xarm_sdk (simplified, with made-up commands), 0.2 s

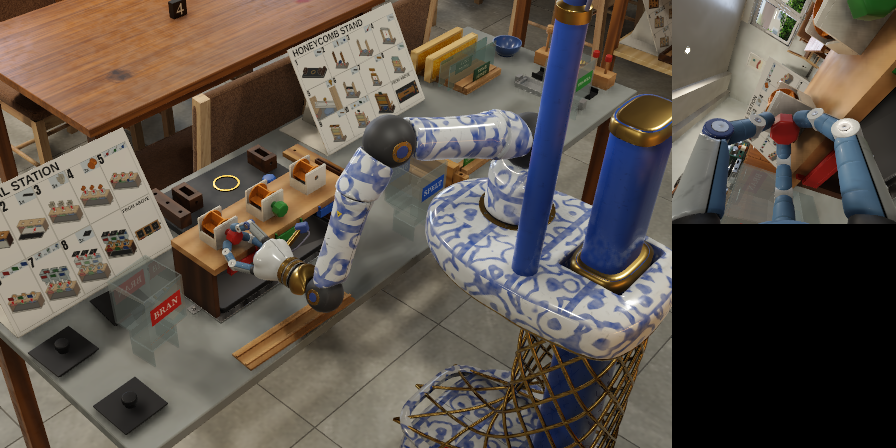R 445 450 184, 100 1 0, 0 4 -100, 27, tips 0 -20 145, 19 10 145, -20 11 145. Base. Camera -670 1358 1342, 53 -58 -62, -73 -68 1
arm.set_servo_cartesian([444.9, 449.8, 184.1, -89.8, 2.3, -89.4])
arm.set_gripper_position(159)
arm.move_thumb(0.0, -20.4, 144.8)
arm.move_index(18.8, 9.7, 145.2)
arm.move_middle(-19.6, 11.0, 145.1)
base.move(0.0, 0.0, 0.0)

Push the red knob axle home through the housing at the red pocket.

arm.set_servo_cartesian([444.9, 450.0, 183.9, -89.7, -1.6, -89.4])
arm.set_gripper_position(72)
arm.move_thumb(0.0, -1.9, 135.3)
arm.move_index(-8.1, -4.3, 128.3)
arm.move_middle(5.9, -3.1, 129.8)
